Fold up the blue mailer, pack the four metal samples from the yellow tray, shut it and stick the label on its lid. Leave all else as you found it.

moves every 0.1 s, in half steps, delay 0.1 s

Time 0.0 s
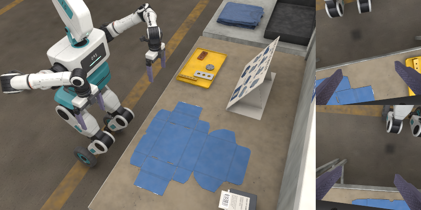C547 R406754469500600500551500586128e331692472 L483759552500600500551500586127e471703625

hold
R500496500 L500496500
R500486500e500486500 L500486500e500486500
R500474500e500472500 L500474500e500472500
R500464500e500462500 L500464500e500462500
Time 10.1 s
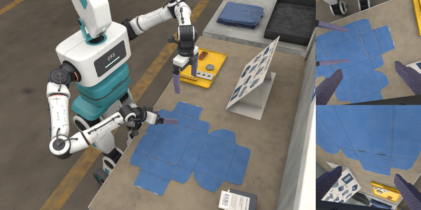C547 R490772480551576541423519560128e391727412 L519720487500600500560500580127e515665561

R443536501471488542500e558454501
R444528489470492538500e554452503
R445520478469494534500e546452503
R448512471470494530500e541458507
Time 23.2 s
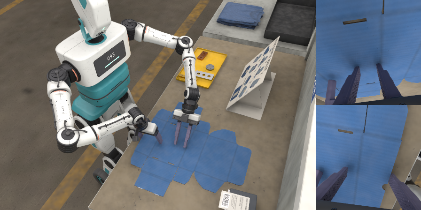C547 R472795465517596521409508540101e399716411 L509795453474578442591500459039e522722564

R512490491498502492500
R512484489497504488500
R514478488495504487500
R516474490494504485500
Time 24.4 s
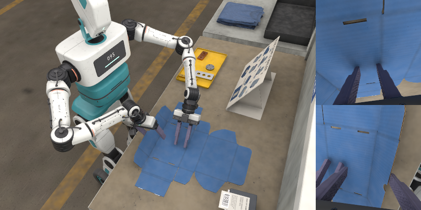C547 R481781460528595515412519543101e399709410 L509795453474578442591499459039e522722564

R552494475503502512500e552496518
R554504475505500511500
R554512475505498511500
R554516477504498507500
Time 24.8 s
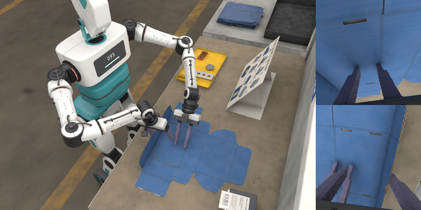C547 R490781456519597518410509543101e410710414 L509795453474578442591499459039e522722564

R550524478501500504500
R546532479
R540536480
R535538483499500496500
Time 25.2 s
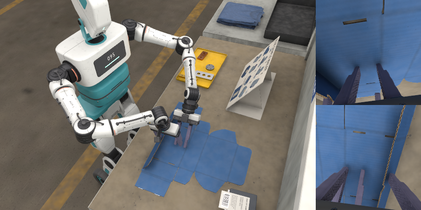C547 R500786451514597520410504543101e418713419 L509795453474578442591499459039e522722564

R529538485
R527542485
hold
R518526489
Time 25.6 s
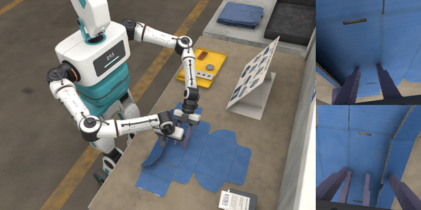C547 R502788451511597522409501542102e422714422 L509795453475578442591499459039e522722563

R503504495
R486480503e464480472
R468466512
R453464519
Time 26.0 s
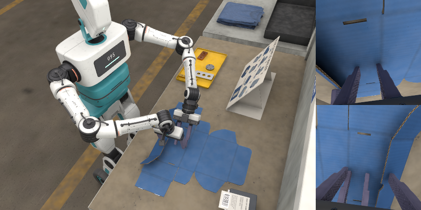C547 R498784452514597520410505543100e417711418 L509795453474577442591500459039e522722564

R447470521495502489500
R449474520495502487500
R459470518500500498500
R474466512503498512500
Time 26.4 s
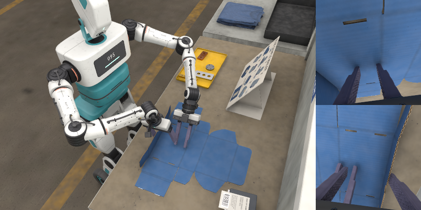C547 R488778457521596517411512543100e406708412 L509795453474578442591500459039e522722564

R485468508501498512500
R491476504498498507500
R494488501
hold
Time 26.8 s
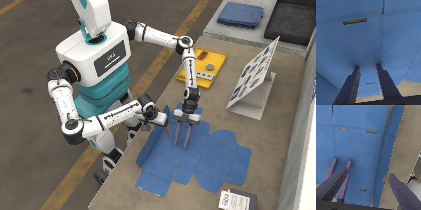C547 R484772459515598516410507542100e408705413 L509795453474578442591500459039e522722564

hold
R501502498
R499502496500504502460
R485502487503524505460e486488493
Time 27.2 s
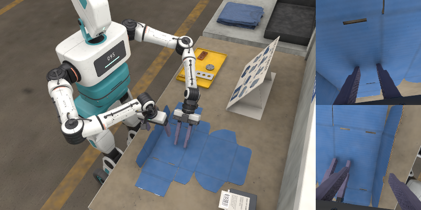C547 R484772459514598516410506544100e408705413 L509795453474578442591500459039e522722564

R468502477506548509460e468488487
R453500466507568513500
R446502462508578517460
R444502462509580519460
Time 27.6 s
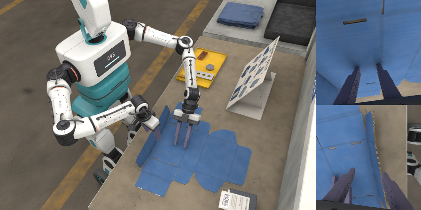C547 R474771452513598514440496580060e398703409 L509795453474578442591500459039e522722564

R444502462511582518460
R444502462511582518460
R444502462511582520460e446492490
R448504463509580519500e447490492
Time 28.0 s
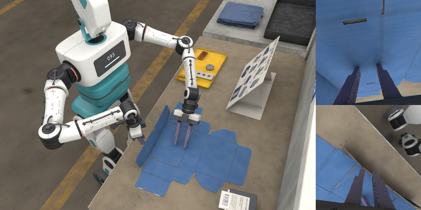C547 R461771444509598515500485599020e385702407 L509795453474578442591500459039e522722564

R452512464508572517500e450498496
R464540472507550511500
R481568480504526507500
R494584485501510504500
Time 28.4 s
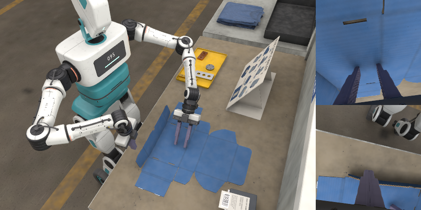C547 R453782438507598516540482590000e377705406 L509795453474578442591500459039e522722564

R505580486
R523550474
R544518461
R551504457
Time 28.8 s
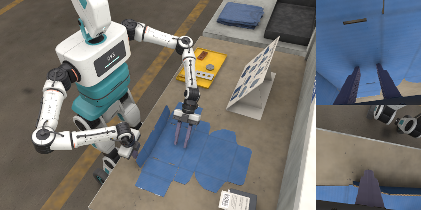C547 R457790433507598516540482590000e381709407 L509795453474578442591500459039e522722564

R550502461e538496503
R552504469
R557504482
R559504498
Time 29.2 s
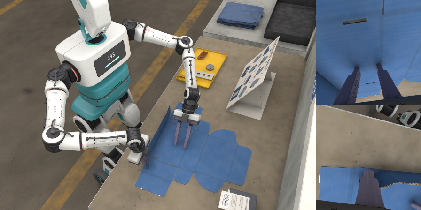C547 R469790427506598516540482590000e391710408 L509795453474578442591500459039e522722564

R559506513
R552508529
R544510539
R532514546
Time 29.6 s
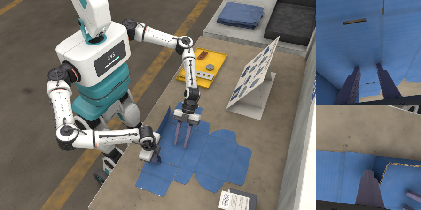C547 R480792434506599516540483590000e403711411 L509795453474578442591500459039e522722564

R519516553e525504510
R505518554e516500506
R493516549
R487514538
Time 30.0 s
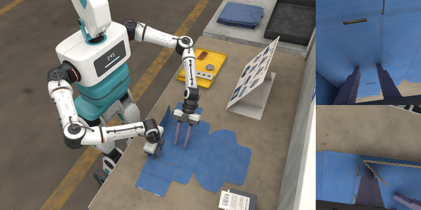C547 R481794445507599516540483590000e406712413 L509795453474577442591500459039e522722564

R482512529
R484508520
R490504511
R498502500
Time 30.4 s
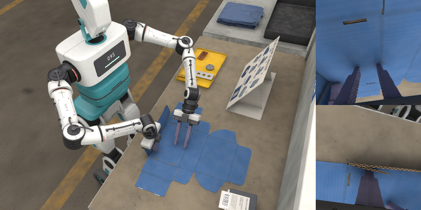C547 R478795449507598516540483590000e405713412 L509795453474578442591500459039e522722564

R504504493
R515504476
R525502457
R520502446
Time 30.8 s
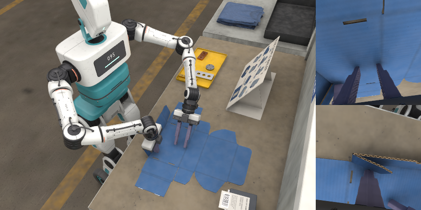C547 R481796443507598516540483590000e406713413 L509795453474577442591500459039e522722564

R507502443
R495502444
R494502450 L494530508
R530498454 L497508505
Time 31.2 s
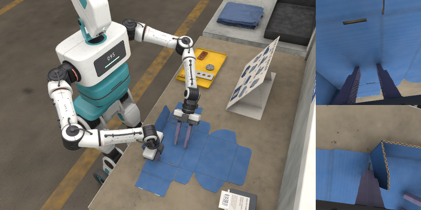C547 R481796433507598516540482590000e404713412 L509795453474578442591500459039e522722564

R570494465e560496527 L502480508506496499500
R575498511e570496535 L502444524504482499500
R555504550 L500418541500470500500
R530514546 L485422551500462500500
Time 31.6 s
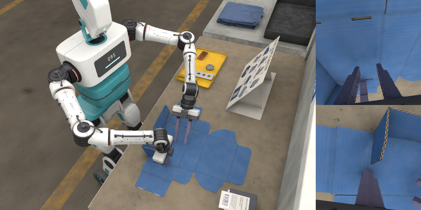C547 R494796434506598517540482590000e417714418 L509785458482579441596500471040e526713570

R511524522 L474432547502458501500e509464553
R503522505 L479452532500468502500e501500537
L493480512500484500500e500506516
hold
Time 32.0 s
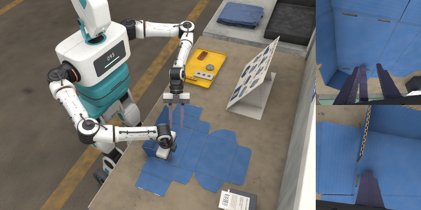C547 R496797436507599516540483590000e418714420 L505774465496579438600500494040e526708579

hold
hold
hold
hold
L503504497
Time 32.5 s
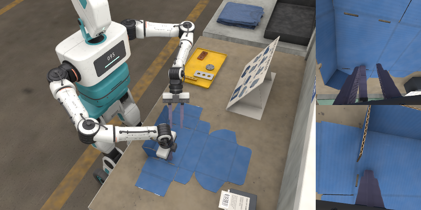C547 R496797436506599516540483590000e418714420 L505774465496579439600500493040e527708578

hold
L504504499
hold
hold
L496498519509480510460
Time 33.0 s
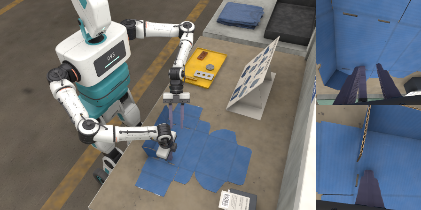C547 R496797436506599516540483590000e418714420 L506775466496580440600501495040e527709578

L489494542519460520500
L485492557525448525500
L482492564527440528500
L479492569530436530500
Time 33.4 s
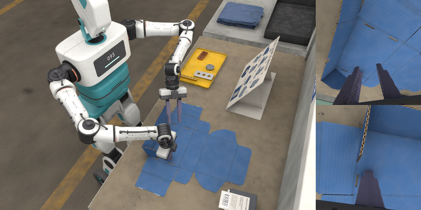C547 R496797436506599516540483590000e418714420 L503773477502588452594515532018e527706579

Re500510502 L478490569532436531500e500474492
L478490569532436531500e502472491
L476490570532436529500
L465492568527444526500
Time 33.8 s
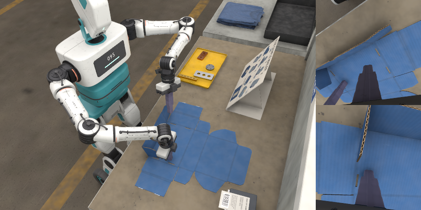C547 R496797436506599516540483590000e418715420 L496770494498597476557520579000e527701579

L454498567522454523500
L442512559516470515500
L436530550508488506500
L455554535503498503500
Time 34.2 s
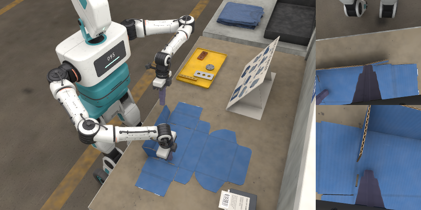C547 R496797436507599516540483590000e418715420 L485772506494599484540517590000e527703582

L482572519e497534505
L498580511e497534505
L510574506e498530511
L540546496
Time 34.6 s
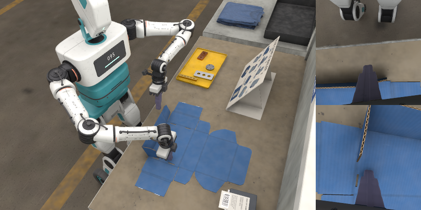C547 R496797436507599516540483590000e418715420 L483788509493599485540517590000e526710583

L568516490
L571502489
L567504488
L556502478
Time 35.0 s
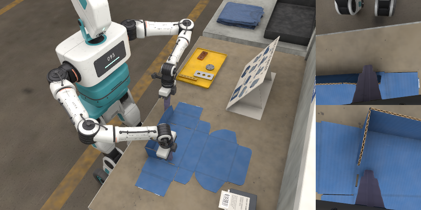C547 R496797436507599516540483590000e418715420 L497790507492598484540517590000e526710587

L550502467
L543504455
L528504446
L515506441e500502447
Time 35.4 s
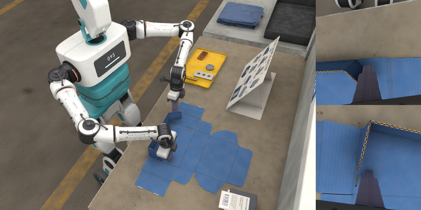C547 R496797436507599516540483590000e418715420 L506791497492599485540517590000e526711580

L500510440e498498439
L484514444e495506446
L473514449e492514450
L463516459e491512455
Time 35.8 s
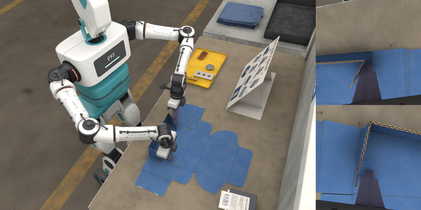C547 R496797436507599516540483590000e418715420 L503793486492599485540517590000e525712568

L460516471e493506463
L461514483e494508475
L465510490
L474506496
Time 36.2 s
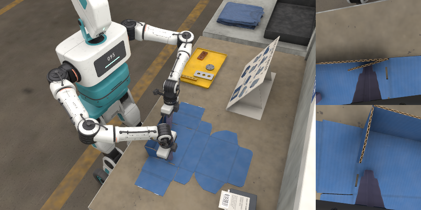C547 R496797436507598516540483590000e418715420 L495795482493599484540517590000e524713561

L482504500
L490504502
L503506503
L527506508
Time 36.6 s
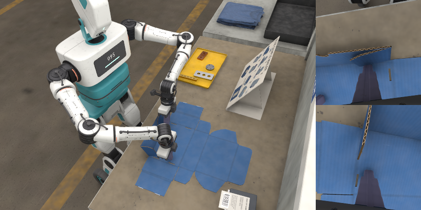C547 R496797437507598516540483590000e418715420 L493795482493598484540517590000e524714561

L548504513
L553500522
L547500532
L534502539
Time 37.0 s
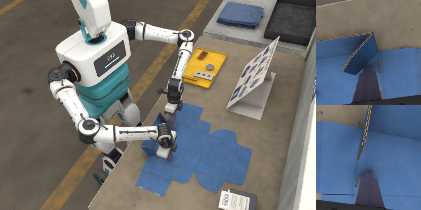C547 R496797437507598516540483590000e418715420 L504795488493598484540517590000e525713569

R499514496 L530500540
R505492476499500502500 L555488524
R515470449497498503500 L588478506502500500500e503480514
R526462420492494502500 L608474495507504496500e503474485
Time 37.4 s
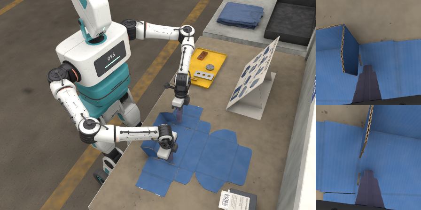C547 R498793429505599514539485591000e420713420 L519792492493599485541516590000e526711576

R528470401488490503500 L609476492511510495500
R526480403487490505500 L599480491513512493500
R522486421489492505500 L582484491513510493500
R512492456492494502500 L546492495
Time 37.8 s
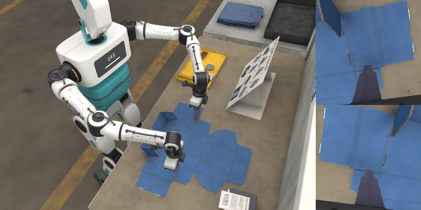C547 R503789410501600507533493594000e431711429 L539788490495600495548507588000e526708567

R505498485 L514498497503502497500
hold
L500500500500500498500
hold
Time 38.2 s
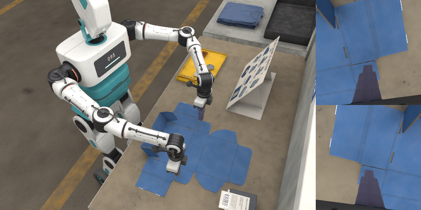C547 R503789410501600506532494594000e432711431 L539788490496600495549506587000e525708565

hold
hold
hold
R498500500
hold
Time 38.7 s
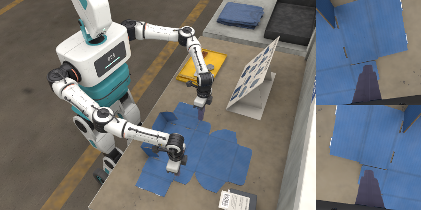C547 R503789410501600506532494594000e432711430 L539788490497600495548506587000e525708565

R498500500
hold
hold
R504504499500500500540 L502508500500500500540
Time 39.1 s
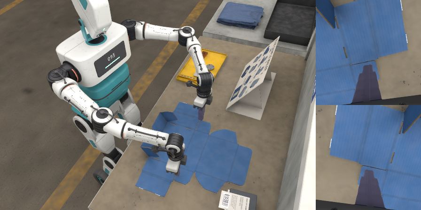C547 R503788409501600506532494594000e432711430 L539788490497600495548506587000e525708565

R506508501500502498540 L504514499500500498540
R504514501500502498540 L501518498500500498540
R500518500500500500540 L500518498500500500540
R500522502500500500530 L500520498500500500540
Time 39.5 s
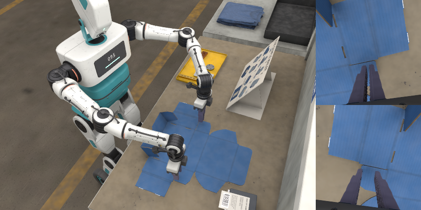C547 R504792410502600506533494594059e433712431 L539792489497600495548506587038e525710565

R502522501500500500500 L500520498500500500533
R502518501 L497520497
R501518504 L499518496
R501518504 L499516496
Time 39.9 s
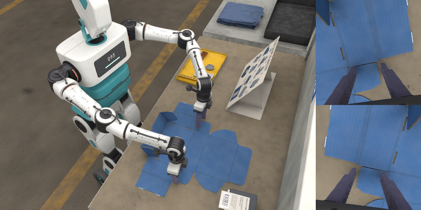C547 R504796410502600506533494594060e434715433 L539796489497600495548506587060e524712563

R503514503 L499514496
R503506505 L497508495
R504502509 L496504493
R505502511 L493504487
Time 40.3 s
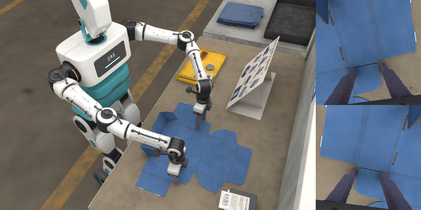C547 R505797411502600506533494594060e434716434 L539797488498600496548505587061e524713562

R507502513500500498500 L492504483498500499500
R506500509498500490500e466490463 L495502487492500492500e502490510
R506496509497498480500e440486438 L495498489486502485500
R504494509497498472500e426490431 L495496489483502479500
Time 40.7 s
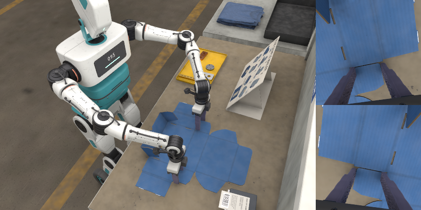C547 R505797412509600502533495594061e427714426 L539797487505600492548504587061e525711564

R504494509496498468500e417492438 L494494491478502477500
R505492511498506474500 L493492489481494480500
R509492512500518484500 L497492486487482491500
R511496512502518491500 L499494486493482498500
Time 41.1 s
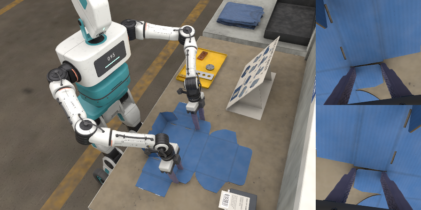C547 R505796412526596496539493592061e415713417 L539796486520596483543507590061e526710570

R509498512503508497500 L497498488496492501500
hold
hold
R505496511 L493494489
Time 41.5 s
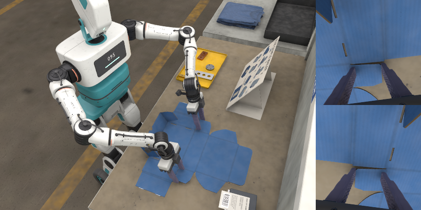C547 R506795412526596495542493590061e415712417 L539796486521596484539507592061e526710569

R505488513 L491484488
R506476515 L490474486
R507468521505498497500 L489468482494500501500
R508468525507498496500 L487466479492502502500
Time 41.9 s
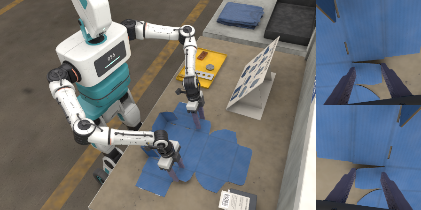C547 R506790413527596496542492590061e414710417 L539791485522596483539507592061e526708569

R511468528511496495500 L485464473489504505500
R512466534515494494500 L482464467483506508500
R516470541517492494500 L478468460481510509500
R514478540517490492500 L478476460483512508500
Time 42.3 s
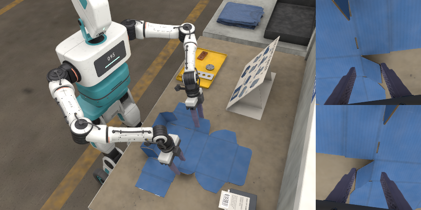C547 R509783420531595506537482591060e414709416 L535783479516595473543518588060e526707571

R517484543519490491500 L477480456481510509500
R517488545520492491500 L479488456481506509500
R520494549520494491500 L479494454480506509500e500508498
R519500547520494491500e503514503 L479500454478506509500
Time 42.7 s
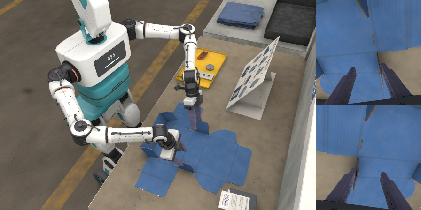C547 R513781430537591522530467589060e413712416 L530781469508591459546533582060e526708571

R519508545522494491500 L480508458478506509500
R516516539522494491500 L482518461478506509500
R512526534520494491500 L486526468480506509500
R510532526519494491500 L488532476481506507500
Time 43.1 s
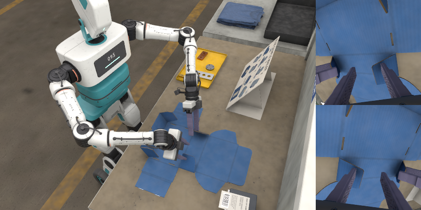C547 R516785438541583537523451584060e414718418 L526785461500584445547549574060e525714572

R508536517511496495500 L492536483487504505500
R504534509503498497500 L496534491
hold
R500500500 L498500500
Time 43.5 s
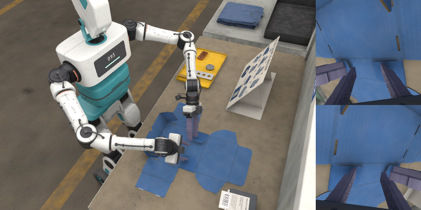C547 R517789440543581541521448583060e414723419 L526790459498581442547552571060e525719572

R496482493497502503500 L502482508506498499500
R494464483491504506500 L508464515511496495500
R489458472483506508500 L512458526517496492500
R485466464478506509500 L516466533520494491500
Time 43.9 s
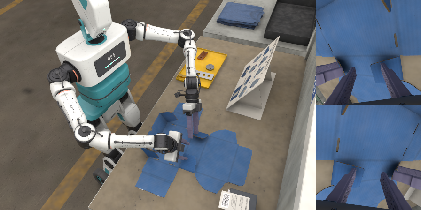C547 R516783437540585534525454585060e414718417 L527784463502585448547545576060e525714572

R482476459478506509500e500456490 L520478540522492491500
R483482457480506509500 L522486542523494492500
R489474470482504511500 L532502529525494494500
R497464486486500512500 L540516513530494495500
